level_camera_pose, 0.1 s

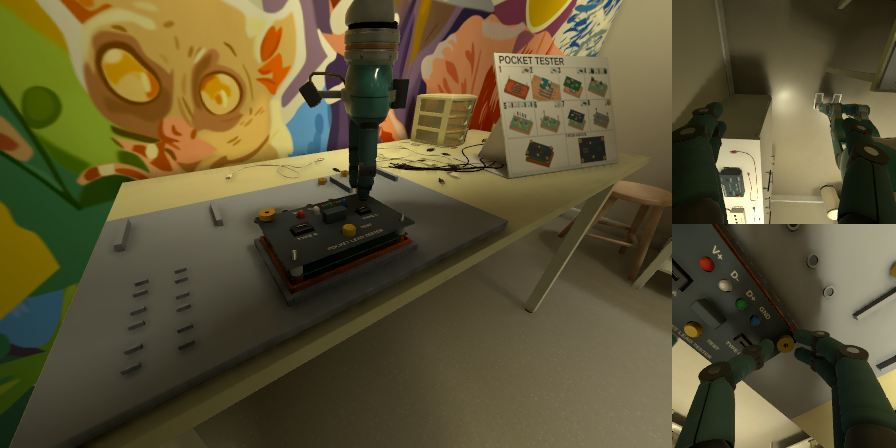R 39 130 334, 0 100 4, 3 -4 100, 22, tips 0 -20 146, 12 19 146, -12 19 146. L -557 -179 -147, 0 100 0, 86 0 52, 126, tips 0 75 145, 12 -74 147, -12 -74 147. Base. Head -31 31. Camera 208, 0 51 86, 100 0 0
R510533334500600504503496600022t500500500i500500500m500500500 L361455213500600500586500552126t500500500i500500500m500500500 B500500500 E500500

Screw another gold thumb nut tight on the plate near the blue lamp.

R510533334498600504454496589022t500501500 E501500
